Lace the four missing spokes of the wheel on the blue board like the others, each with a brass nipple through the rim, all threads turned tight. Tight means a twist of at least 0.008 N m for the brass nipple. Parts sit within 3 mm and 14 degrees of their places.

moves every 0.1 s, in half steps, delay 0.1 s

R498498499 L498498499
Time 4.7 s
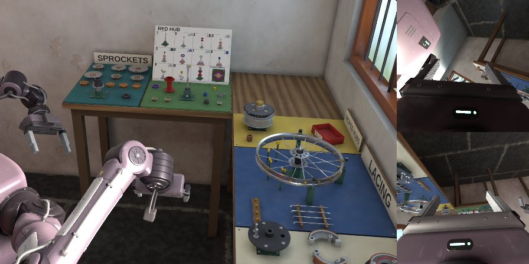C530 R482679477502580560400496508110e435651379 L389691544543554427560543567110e285673575

R498496499
R498492499e502492501 L498492499e500492500
R497484498e502484501 L497484498e500484500
R497476498e503476500 L497476498e502476501
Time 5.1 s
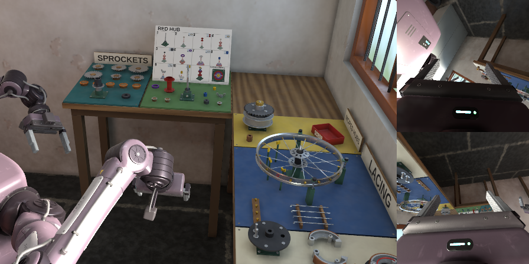C530 R482677477502580560400496508110e435650379 L389689544543554427560543567110e285672575

R498468499e503468500 L498470499e502470501
R498462499e502462501 L498462499e502464501
R498456499e502458501 L497456500e502460501
R498450499e503454502 L497450500e502456501
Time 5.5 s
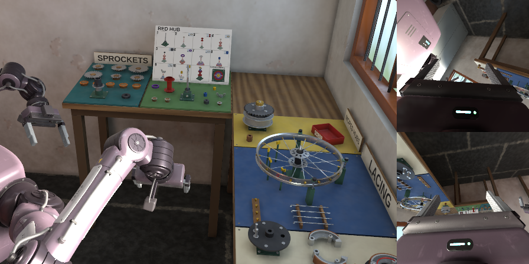C530 R482669477502580560400496508110e435642379 L389681544543554427560543567110e285664576

R496450499e503454502 L498450499e503456502
R496454499e502456501 L498454499e502456501
R498458499e502458501 L497458498e502460501
R498458499e502460501 L497460498e502460501
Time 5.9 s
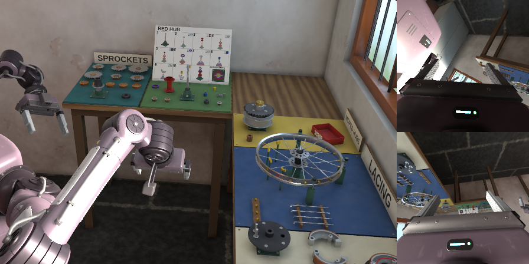C530 R482658477502580560400496508110e435632379 L389671544543554427560543567110e285654576

R498458499e503460502 L498460499e502460501
R497460498e502462501 L498460499e502462501
R497462498e503464500 L498462499e502464501
R498464499e503462500 L497464498e502464501
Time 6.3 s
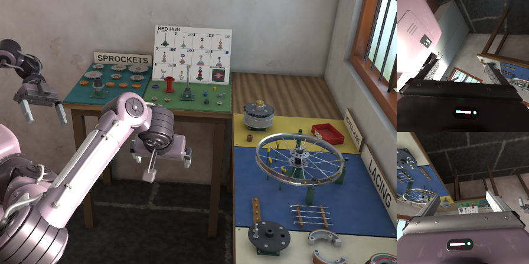C530 R482650477502580560400496508110e435624379 L389662544543554427560543567110e285646576

R497460500e502458501 L497460498e502460501
R497458500e502458501 L498458499e502458501
R497460498e502460501 L498460499e502460501
R497460498e503462500 L498462499e502462501
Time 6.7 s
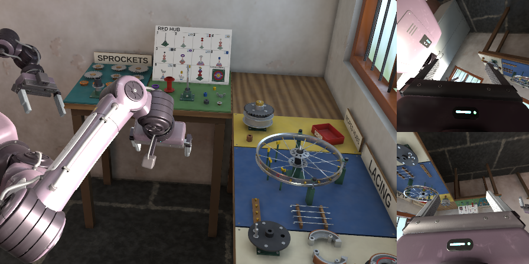C530 R482641477502580560400496508110e435615379 L389654544543554427560543567110e285637576

R497462498e504462501 L497462498e502462501
R498458499e503458502 L497458498e502458501
R498458499e502458501 L498458499e502458501
R498458499e502460501 L497460500e502460501
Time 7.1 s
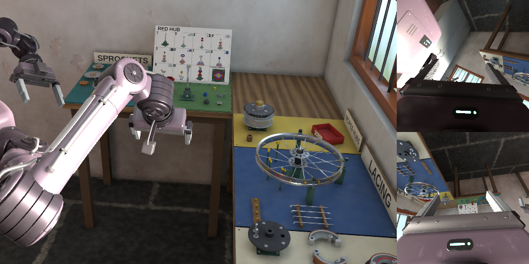C530 R482632477502580560400496508110e435606379 L389645544543554427560543567110e285628576

R496460499e502462501 L497462500e502462501
R496462499e502462501 L497462498e502464501
R498462499e503462500 L497462498e502462501
R498460499e504460501 L497460498e502460501
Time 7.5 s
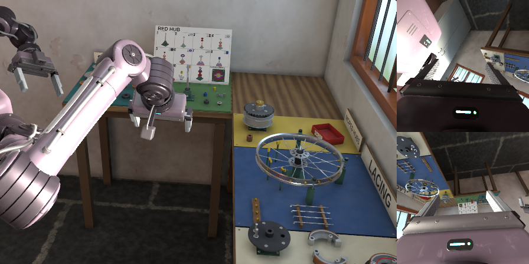C530 R482624477502580560400496508110e435598379 L389637544543554427560543567110e285620576

R497458498e502458501 L498458499e502458501
R497458498e502458501 L498458499e502460501
R498458499e503460502 L498458499e502460501
R498464499e504464501 L497464498e502464501
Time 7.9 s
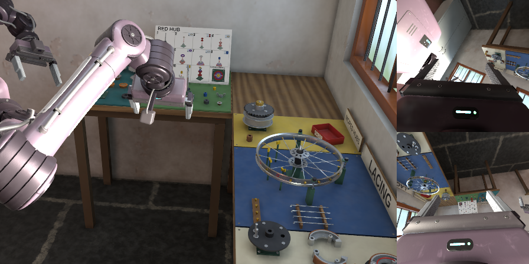C530 R482615477502580560400496508110e435589379 L389627544543554427560543567110e285611576

R497462498e503462500 L497462498e502464501
R496458499e502458501 L498458499e502458501
R496458499e502458501 L498460499e502460501
R497460498e503460502 L497462498e502462501
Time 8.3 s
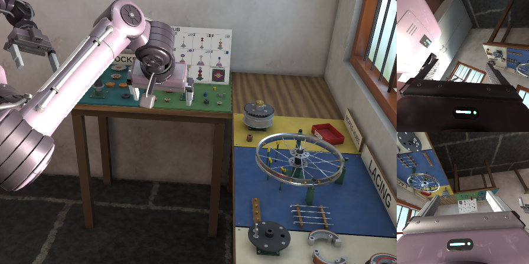C530 R482606477502580560400496508110e435580379 L389619544543554427560543567110e285603576

R498460499e504460501 L497460498e502460501
R498462499e503460500 L496460499e500460500
R497468498e503462500 L497468500e500462500
R497474498e503470500 L498476499e500468500
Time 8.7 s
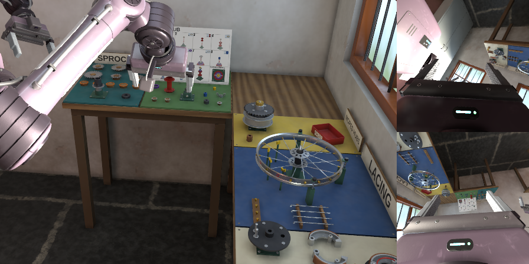C530 R482598477502580560400496508110e435572379 L389611544543554427560543567110e285594576

R498482499e503480500 L497482498e500478500
R498490499 L497490498
hold
hold
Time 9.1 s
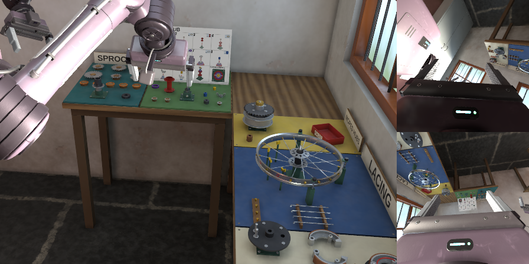C530 R482596478502580560400496508110e435569379 L389609544543554427560543567110e285591575

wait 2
B501500499
B503501498
B507503496
B512504493
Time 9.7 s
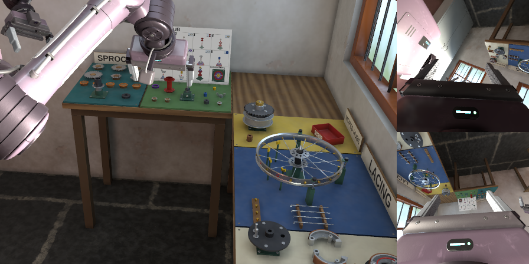C530 R482596477502580560400496509110e435569380 L390609544542554427561543567110e286591577

B516506491
B520507489
B523508487
B527509484
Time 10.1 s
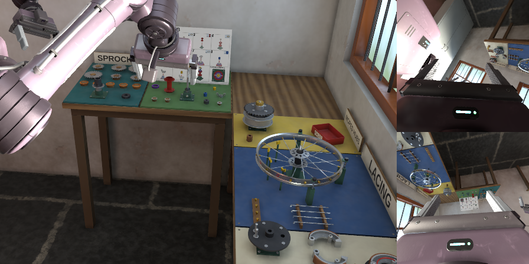C530 R485596482504580560401496512110e435569386 L394609551540554426562543565110e292591588

B530510482
B533511481
B536513479
B539514477
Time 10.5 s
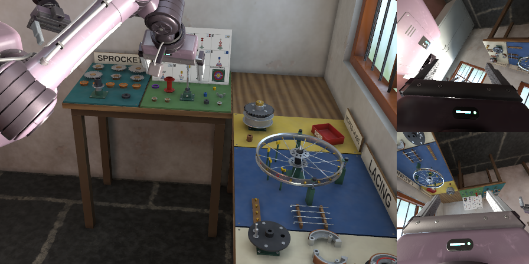C530 R490596488507580560402496517110e435569396 L403609563536554424566543562110e304591606

B542514475
B545515474
B548516473
B550516471
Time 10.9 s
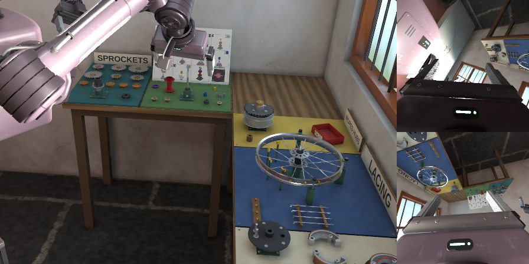C530 R497596497512580559403496525110e435569410 L416609578530554421571543556110e322591630

B551517470
B553518469
B555518469
B556518468
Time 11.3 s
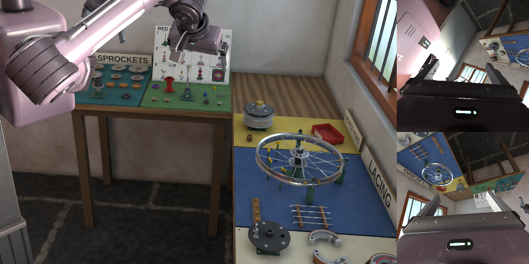C530 R506596507517580557406496534110e437569426 L434609595523554419576543549110e345591656

B557518467
B557519466
B558519466
L497498498 B558519466
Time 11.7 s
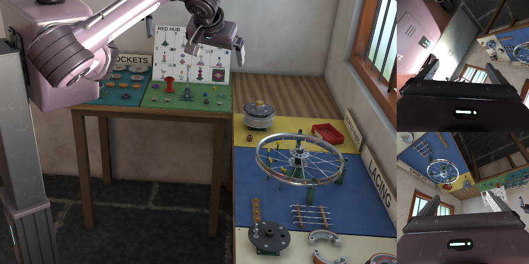C530 R518596517523580555410496543110e440569443 L455609612514554417580543541110e373591681

B558519467
B557519467
B557519467
B556518468
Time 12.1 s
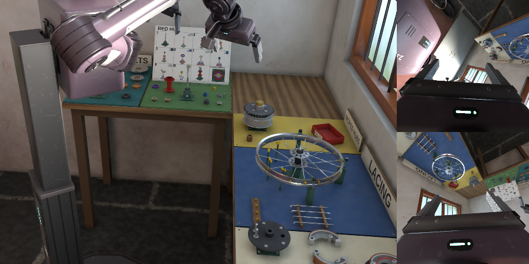C530 R531596525529580553415496552110e446569460 L478609626506554416584543533110e403591704

B554518469
B553517469
B551517470
B549516471
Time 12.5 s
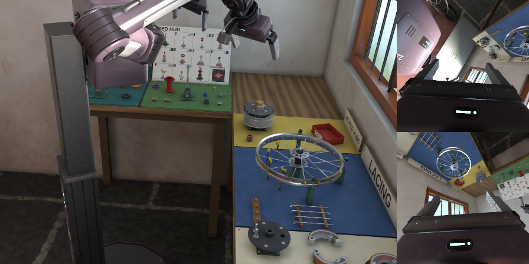C530 R544596532534580550420496560110e452569475 L501609638497554416587543525110e433591722

B547516473
B545515474
B542514476
B539513477
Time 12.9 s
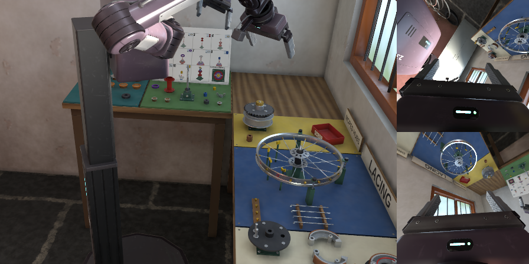C530 R557596537538580546426496567110e459569487 L523609647490554416589543517110e460591735

B536512479
B532511481
B529510483
B526509485
